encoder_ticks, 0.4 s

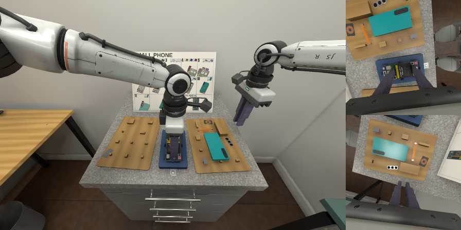R joints 118 39 -123 82 -66 79 -64, 533 -273 67, 0 0 -100, 99 14 0, 14. L joints 117 6 -118 90 119 -68 161, 435 -5 33, 0 0 -100, -100 2 0, 61. Torso joints 310. Base. Head 0 40. Camera 155 0 418, 77 0 -64, 0 -100 0
3392,2494,644,2978,1295,2951,1320,14,3381,2115,703,3077,3403,1280,3875,61,310,0,0,2048,2048,2504

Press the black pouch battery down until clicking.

3392,2494,644,2978,1295,2951,1320,14,3385,2116,706,3078,3405,1276,3878,56,309,0,0,2048,2049,2504
